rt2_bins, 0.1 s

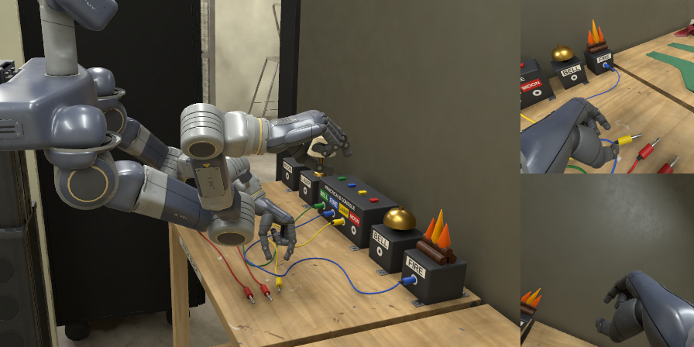R 501 -320 388, 72 0 -69, 69 0 72, 15, tips 15 26 124, 15 68 125, 6 44 74, -10 40 66, -21 39 60. L 479 -34 64, -11 -49 -87, -99 16 3, 15, tips 15 -26 125, 15 -68 126, 7 -43 74, -10 -40 66, -21 -39 60. Base. Camera 185 -1174 676, 20 92 -33, 98 -21 2

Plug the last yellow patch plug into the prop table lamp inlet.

0 128 128 128 128 128 128 217 128 128 128 128 128 128 128 128 128 128 128 128 128 128 128 127 123 121 128 128 124 216 128 128 128 128 128 128 128 128 128 128 128 128 128 128 128 128 128 128
